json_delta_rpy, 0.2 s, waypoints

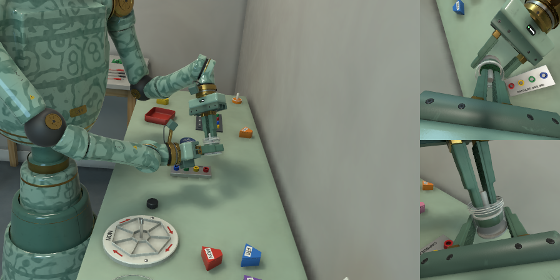R 478 225 126, 54 84 -1, 69 -44 57, 51. L 454 233 159, 46 -34 -82, -87 0 -49, 11. Base. Camera 1002 -742 688, -44 78 -44, 84 53 11

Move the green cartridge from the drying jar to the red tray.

{"right": {"position": {"x": 2.7, "y": -3.9, "z": -5.3}, "rotation": {"roll": -0.6, "pitch": 0.3, "yaw": -0.4}, "grip": 0.38}, "left": {"position": {"x": -14.7, "y": 10.7, "z": 26.4}, "rotation": {"roll": -0.2, "pitch": -0.1, "yaw": -0.1}, "grip": 0.00}, "base": {"forward": -0.2, "left": 0.1, "turn_left": 0.0}}
